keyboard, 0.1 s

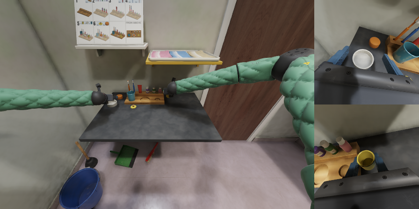R 101 439 795, -4 61 79, 100 0 6, 43. L -375 431 713, -8 50 86, 100 0 9, 99. Base. Head 0 34. Camera 514, 0 57 82, 100 0 0

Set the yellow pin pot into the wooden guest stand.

R> a16 f1 s2 q1 x8
